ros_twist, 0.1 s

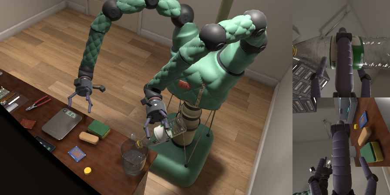R 590 -402 128, 83 56 -9, 22 -46 -86, 102. L 616 17 255, 81 59 0, -58 80 17, 82. Camera 1156 185 1034, -63 -29 -72, -49 87 8

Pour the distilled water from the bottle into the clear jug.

right_twist: {linear: {x: 0.000, y: 0.000, z: 0.000}, angular: {x: 0.00, y: 0.00, z: 0.00}}
right_gripper: {position: 0.102}
left_twist: {linear: {x: 0.000, y: 0.000, z: 0.000}, angular: {x: 0.00, y: 0.00, z: 0.00}}
left_gripper: {position: 0.073}
